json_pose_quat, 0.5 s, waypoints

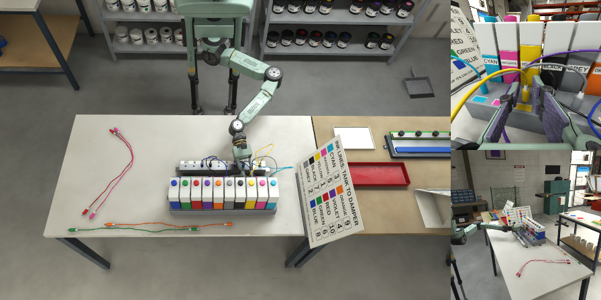R 951 142 93, 96 18 -22, 18 -98 1, 23. Base. Camera 1596 -20 1434, -51 4 -86, 3 100 3
{"arm": {"position": [0.951, 0.142, 0.093], "rotation": [0.055, -0.777, -0.073, -0.623], "gripper": 0.023}, "base": [0.000, 0.000, 0.000]}

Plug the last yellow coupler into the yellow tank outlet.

{"arm": {"position": [0.899, 0.120, 0.119], "rotation": [0.006, -0.805, -0.144, -0.575], "gripper": 0.024}}
